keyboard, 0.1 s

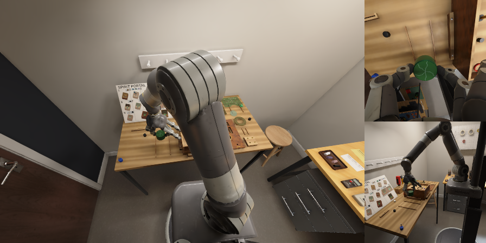R -138 667 451, 3 100 -2, 99 -3 -11, 52, tips 0 -39 175, 30 126 156, 0 36 178, -30 126 155. Base. Head -5 50. Camera 823, 0 77 64, 100 0 0

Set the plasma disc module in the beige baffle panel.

> d27 r5 w4 x15
